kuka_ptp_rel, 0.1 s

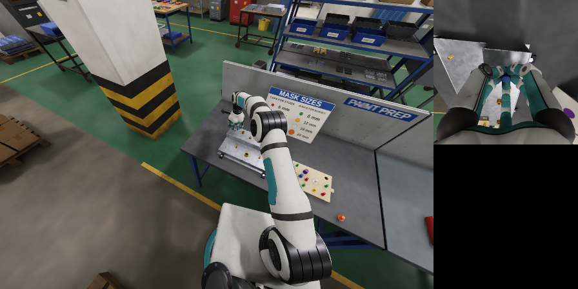R joints -20 64 54 0 62 84, 728 248 103, 0 0 -100, 45 -90 0, 12, tips 0 -13 147, 13 -4 146, 8 12 147, -8 13 147, -13 -4 147. Torso joints 789. Base. Camera 15 206 865, 57 14 -81, 24 -97 0

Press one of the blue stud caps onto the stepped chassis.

PTP_REL {A1 0.01, A2 0.33, A3 0.02, A4 0.00, A5 -0.36, A6 -0.01}
GRIP(0.2)
SET_thumb({thumb_x -1.0, thumb_y 2.6, thumb_z -1.4})
SET_index({index_x -2.9, index_y 0.7, index_z -1.5})
SET_middle({middle_x -1.9, middle_y -2.6, middle_z -1.6})
SET_ring({ring_x 2.3, ring_y -2.8, ring_z -2.6})
SET_little({little_x 2.6, little_y 1.7, little_z -1.3})
